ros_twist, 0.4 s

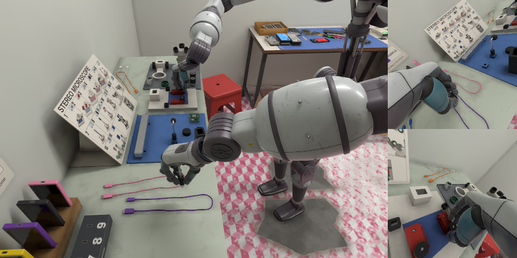R 606 -327 858, 0 -1 -100, 32 -95 0, 28, tips 17 34 153, 33 82 154, 9 82 154. L 779 271 913, 0 0 -100, -78 63 0, 5, tips 22 -44 152, 33 -68 154, 9 -71 154. Base. Camera 882 694 1478, -24 -72 -65, -95 32 -1

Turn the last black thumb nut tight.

right_twist: {linear: {x: 0.000, y: 0.001, z: -0.001}, angular: {x: 0.01, y: 0.02, z: 1.93}}
right_gripper: {position: 0.032}
right_thumb: {thumb_x: 0.005, thumb_y: 0.002, thumb_z: 0.001}
right_index: {index_x: 0.000, index_y: -0.002, index_z: 0.002}
right_middle: {middle_x: 0.000, middle_y: -0.003, middle_z: 0.002}
left_twist: {linear: {x: 0.000, y: 0.000, z: 0.000}, angular: {x: 0.00, y: 0.00, z: 0.00}}
left_gripper: {position: 0.000}
left_thumb: {thumb_x: 0.000, thumb_y: 0.000, thumb_z: 0.000}
left_index: {index_x: 0.000, index_y: 0.000, index_z: 0.000}
left_middle: {middle_x: 0.000, middle_y: 0.000, middle_z: 0.000}
cmd_vel: {linear: {x: 0.000, y: 0.000}, angular: {z: 0.000}}
